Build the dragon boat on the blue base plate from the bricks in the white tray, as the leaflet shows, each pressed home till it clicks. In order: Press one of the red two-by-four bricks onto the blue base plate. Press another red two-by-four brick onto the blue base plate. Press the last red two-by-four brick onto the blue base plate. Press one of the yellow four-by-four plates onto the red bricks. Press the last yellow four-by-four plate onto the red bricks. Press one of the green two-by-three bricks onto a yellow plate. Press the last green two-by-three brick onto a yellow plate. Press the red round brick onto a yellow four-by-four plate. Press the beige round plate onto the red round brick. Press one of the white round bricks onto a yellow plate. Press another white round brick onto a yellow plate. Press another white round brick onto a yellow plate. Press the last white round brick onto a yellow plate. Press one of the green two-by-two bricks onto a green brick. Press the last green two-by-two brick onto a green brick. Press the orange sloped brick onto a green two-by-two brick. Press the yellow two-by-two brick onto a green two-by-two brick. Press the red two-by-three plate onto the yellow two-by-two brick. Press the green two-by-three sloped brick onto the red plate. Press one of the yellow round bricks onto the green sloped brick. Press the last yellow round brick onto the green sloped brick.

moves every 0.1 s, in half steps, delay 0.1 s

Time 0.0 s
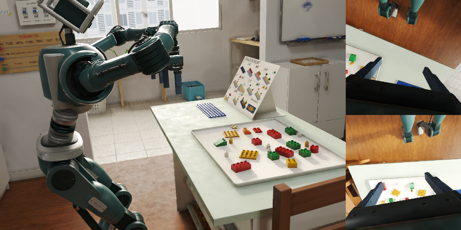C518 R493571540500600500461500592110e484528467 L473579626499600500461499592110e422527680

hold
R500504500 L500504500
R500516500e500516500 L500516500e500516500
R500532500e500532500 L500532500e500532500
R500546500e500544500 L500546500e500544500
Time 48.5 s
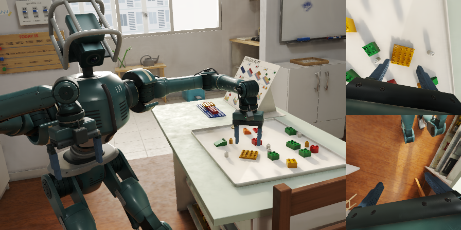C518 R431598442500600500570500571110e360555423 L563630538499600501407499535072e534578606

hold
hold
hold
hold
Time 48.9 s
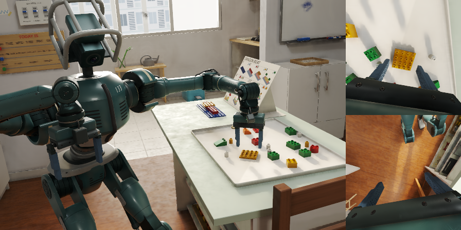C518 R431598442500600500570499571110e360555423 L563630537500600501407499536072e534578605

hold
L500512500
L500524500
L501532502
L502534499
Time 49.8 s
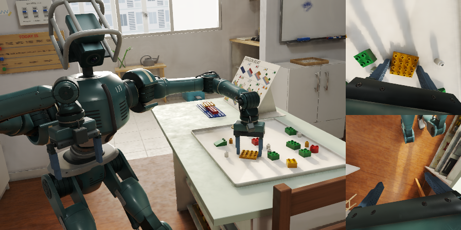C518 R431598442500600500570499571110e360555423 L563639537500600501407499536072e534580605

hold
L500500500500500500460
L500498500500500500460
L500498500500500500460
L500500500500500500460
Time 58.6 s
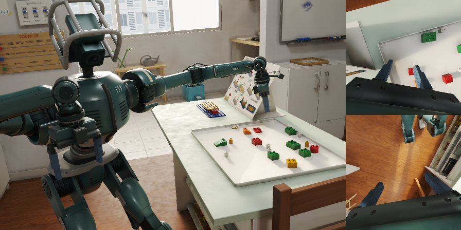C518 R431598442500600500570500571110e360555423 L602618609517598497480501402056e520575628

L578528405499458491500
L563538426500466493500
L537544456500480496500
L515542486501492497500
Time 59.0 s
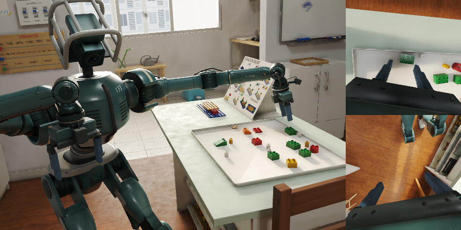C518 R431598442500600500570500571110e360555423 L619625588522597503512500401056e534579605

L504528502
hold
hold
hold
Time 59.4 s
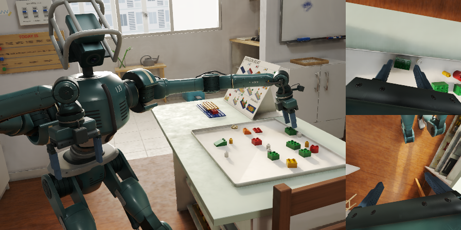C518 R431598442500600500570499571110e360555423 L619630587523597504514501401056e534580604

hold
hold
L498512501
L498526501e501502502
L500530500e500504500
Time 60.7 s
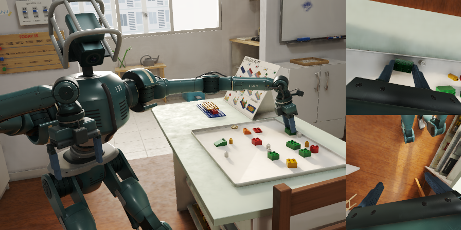C518 R431598442500600500570500571110e360555423 L619636588523597504514501401047e534581605

L500500500500500500490
L500500500500500500490
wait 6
L500474500
L496448505
L469442530
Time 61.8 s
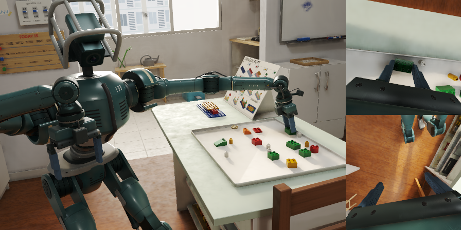C518 R431598442500600500570500571110e360555423 L619634588523597504514501401046e534581605

L436450560500498500500
L414464585
L405476593499498503500
L402484597499498503500e410482602
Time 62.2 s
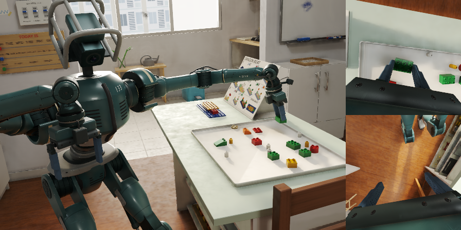C518 R431598442500600500570499571110e360555423 L608623599524597504515501401046e525577622

L403486599e402484588
L407488601498498501500e399486576
L409490605e399492564
L410494606499498503500
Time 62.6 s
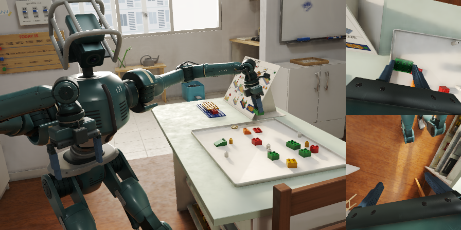C518 R431598442500600500570499571110e360555423 L586619622524597505516501401046e499573644

L414496609499498503500
L418494611501496502500
L422494614e414502524
L424496617500498500500e420510519
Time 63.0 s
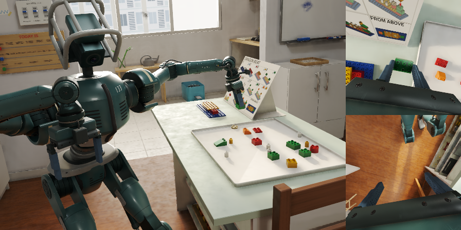C518 R431598442500600500570499571110e360555423 L569618645523597505518501402046e479571652

L429498618500498500500e427508512
L431500622e446502507
L435500624501498502500e457502503
L440502624500496500500e468506501
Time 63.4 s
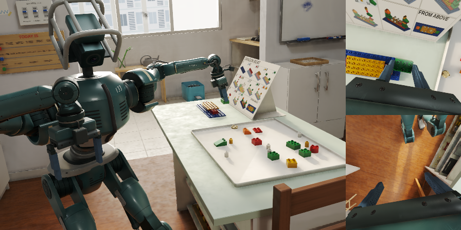C518 R431598442500600500570499571110e360556423 L554617670523597505519500402046e467573653

L441504625e481506500
L442506627e500504500
L447510624503498501500e518504498
L453514615e539504499
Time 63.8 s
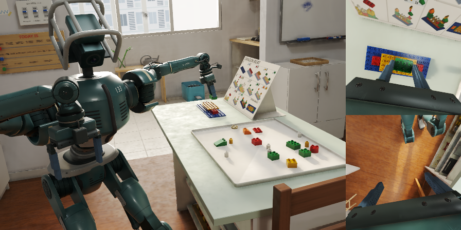C518 R431598442500600500570499571110e360555423 L541618697523597504520499402046e467574653

L462524598503498501500
L477534561
L493538523
L502526503
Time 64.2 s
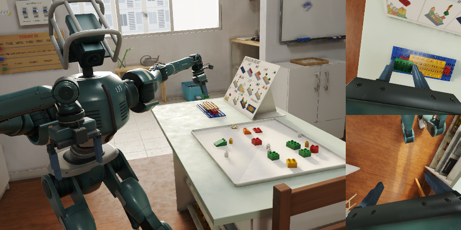C518 R431598442500600500570499571110e360555423 L534624713523597505521500402046e474576653

hold
hold
hold
L500506500
L501510497500498500500
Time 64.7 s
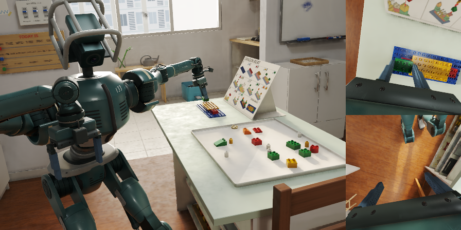C518 R431598442500600500570499571110e360555423 L534626713523597506521501402046e474577653

L501510497
L499506498
L500504500
L502502499
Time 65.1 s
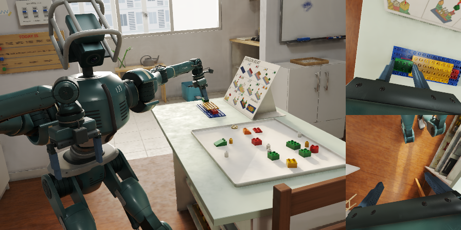C518 R431598442500600500570499571110e360555423 L534628713523597506522501403046e473578653

L501502497
L499502498
L500504500
L501506502
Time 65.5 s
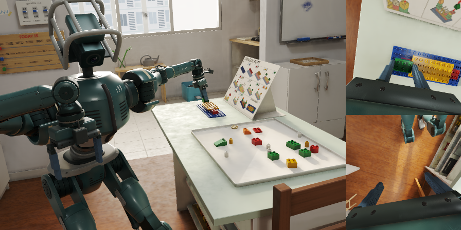C518 R431598442500600500570499571110e360555423 L534628713523597506522501403046e473578653

L500510500
L501518502
hold
hold
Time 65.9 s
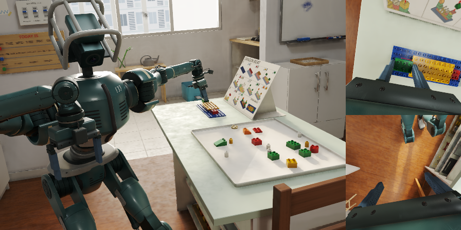C518 R431598442501600500570499571110e360555423 L534630713523597506522501403046e473579653

hold
L500506500
L500502500498500501510
L500500500498500501506
hold
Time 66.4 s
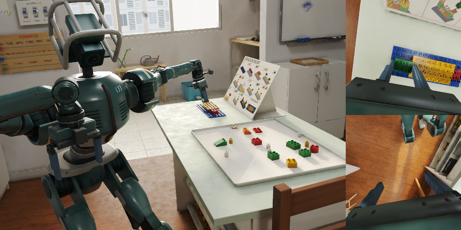C518 R431598442500600500570499571110e360555423 L534630713523597505522500403052e473579653

hold
hold
hold
L502474496
L508452486500504500488
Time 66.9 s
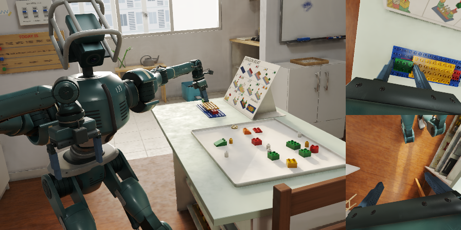C518 R431598442500600500570500571110e360555423 L534629713523597505522500403052e473578653

L524454448501514502500
L542470408501524502500
Re500500500 L556482381499528503500e475500501
L559488370499530503500e488504500
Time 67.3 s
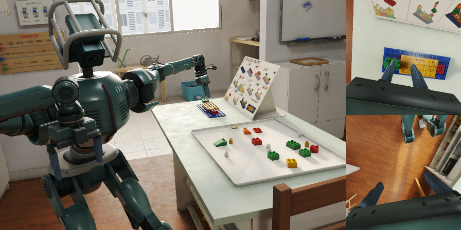C518 R431598442500600500570500571110e360555423 L539621703522597504513501401040e469574653

L563494365499532503500e510502501
L561494366498534504500e520500497
L561496369498534504500
L561498369499532503500
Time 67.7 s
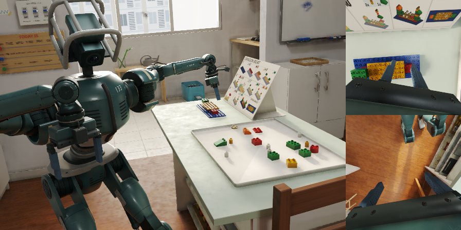C518 R431598442500600500570500571110e360555423 L552619676520598499491501400040e470575653

L561498369499532503500e553498491
L562498368499532503500e564500486
L562500371499532503500e567502483
L559500370499532503500e573500477
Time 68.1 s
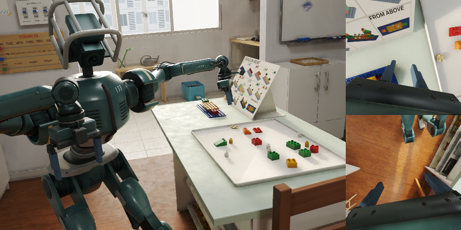C518 R431598442500600500570500571110e360555423 L566619645517598494465500406040e484574650

L559500370501532502500e580502470
L561502369501532502500e586504461
L561502369501532502500e590504452
L560504372501532502500
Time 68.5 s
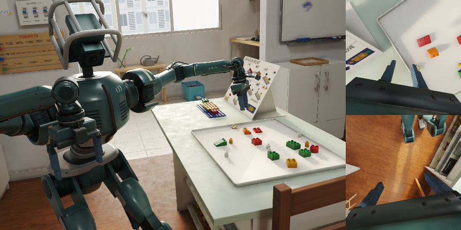C518 R431598442500600500570499571110e360555423 L579619617513599491444500417040e503574642

L558504373501532502500
L560504372501532502500
L560506372501532502500
L562508371503532501500
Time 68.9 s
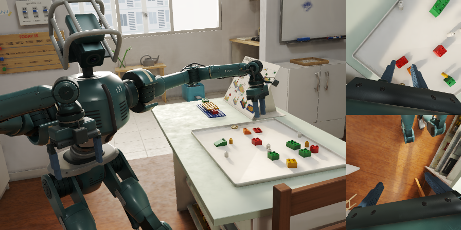C518 R431598442500600500570500571110e360555423 L590620594509599490428500430040e517575631

L560510372503532501500
Re500500500 L560512372502532499500e566500378
L556516384502528499500
L550520401502524499500
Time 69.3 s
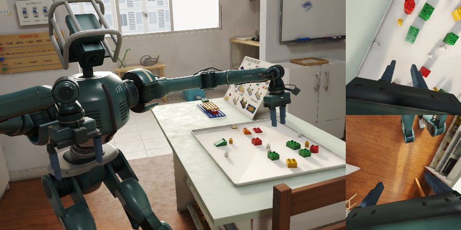C518 R431598442500600500570500571110e360555423 L604623563505599489413499452040e536577600

L531532436502516499500
L516538472501508497500
L506526499
L503510501
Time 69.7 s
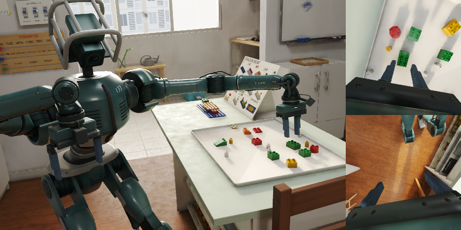C518 R431598442500600500570500571110e360555423 L609629552504599490408499461040e539578588

hold
hold
hold
hold
L500512500
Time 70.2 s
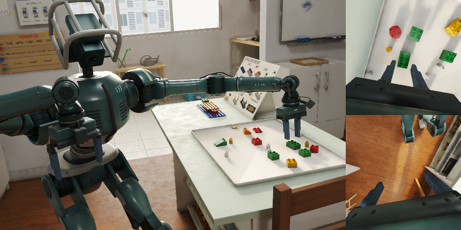C518 R431598442500600500570499571110e360555423 L609630552504599490408500461040e539579589

L500522500
L500530500
L500532500
L500526500
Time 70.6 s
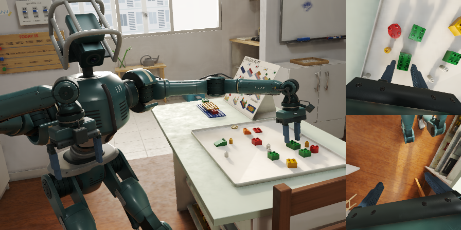C518 R431598442500600500570499571110e360555423 L609636552504599490408500461040e538581589

L500520500
hold
hold
hold
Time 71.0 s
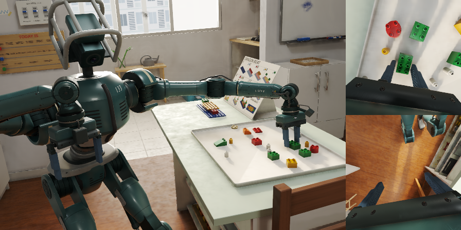C518 R431598442500600500570499571110e360555423 L609638552504599490408500461040e538582589

L501500502500500500460
hold
L500500500
hold
hold
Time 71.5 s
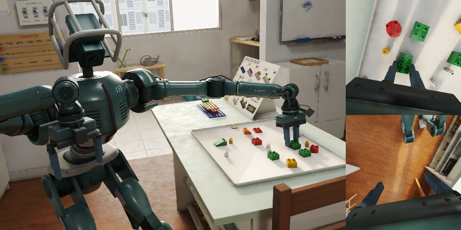C518 R431598442500600500570499571110e360555423 L609638552504599490408500461031e538582588

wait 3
L497480507
L490460518
L472456550500502500500
L456466581501504502500
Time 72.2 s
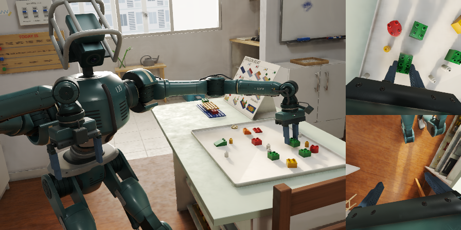C518 R431598442500600500570499571110e360555423 L608633554505599490408500461031e537580596

L446474603499504503500
L440480609498504501500
L436484614498506501500
L436486617
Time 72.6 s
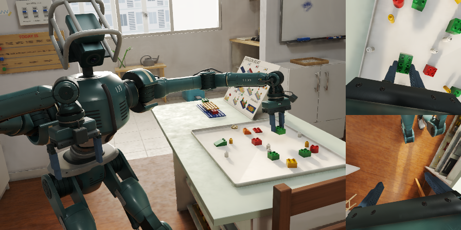C518 R431598442500600500570499571110e360555423 L596628576505599489407500463031e526577620

L436490617499504503500
L436492614501506502500
L436492614501506502500e421484570
L437494616501504502500e420490561
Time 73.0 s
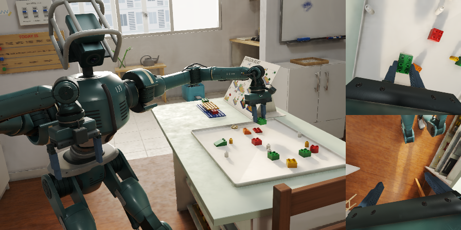C518 R431598442500600500570499571110e360555423 L585625597504599489406500467031e514574634

L437496616499504503500e417490553
L439496615498506501500e419488545
L437496616500506500500e422492538
L438498613e427494530
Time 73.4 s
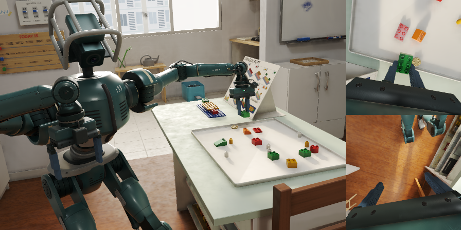C518 R431598442500600500570499571110e360555423 L570624624503599488404499471031e493572647

L437500616501504502500e433500525
L437502616501504502500
L439504615500506500500
L438508613
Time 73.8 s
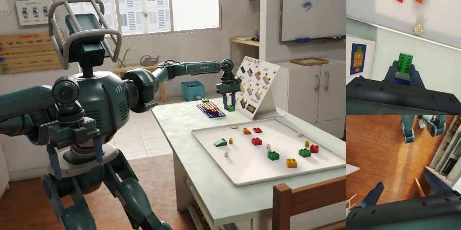C518 R431598442500600500570499571110e360555423 L558624645502599488404499473031e482572651

L443510603500504500500e458504507
L451514589503504501500e473506505
L466518563e483510503
L481520538
